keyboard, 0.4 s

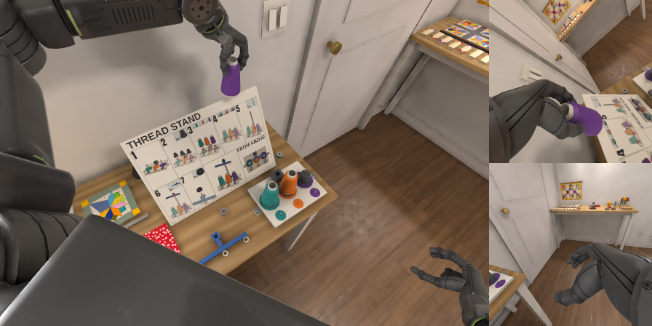R 398 528 95, -36 72 59, 86 0 52, 55, tips 13 6 104, 20 73 105, 5 73 105, -9 34 56, -18 33 50. L -30 339 522, -11 99 3, -71 -6 -71, 33, tips 13 -14 104, 21 -59 105, 5 -60 105, -8 -36 47, -18 -35 43. Base. Head 23 56. Camera 706, 0 83 56, 100 0 0

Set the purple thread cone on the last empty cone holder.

R> x1 L> d71 f48 s49 e1 x15
